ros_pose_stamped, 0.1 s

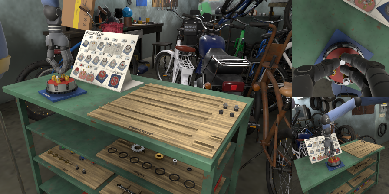R 774 165 113, 1 0 -100, -1 -100 0, 0, tips 0 -12 175, 15 10 177, -15 9 177. Base. Camera -170 -511 403, 90 24 -37, 25 -97 0
pose: {position: {x: 0.7742, y: 0.1654, z: 0.1135}, orientation: {x: -1.000, y: 0.004, z: -0.003, w: 0.002}}
gripper: {position: 0.0000}
thumb: {thumb_x: 0.0000, thumb_y: -0.0121, thumb_z: 0.1751}
index: {index_x: 0.0152, index_y: 0.0105, index_z: 0.1769}
middle: {middle_x: -0.0152, middle_y: 0.0089, middle_z: 0.1771}
base: {forward: 0.0000, left: 0.0000, turn_left: 0.000}

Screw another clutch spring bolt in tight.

pose: {position: {x: 0.7762, y: 0.1647, z: 0.1113}, orientation: {x: -0.973, y: 0.233, z: -0.003, w: 0.002}}
thumb: {thumb_x: 0.0000, thumb_y: -0.0081, thumb_z: 0.1741}
index: {index_x: 0.0152, index_y: 0.0075, index_z: 0.1760}
middle: {middle_x: -0.0152, middle_y: 0.0049, middle_z: 0.1761}
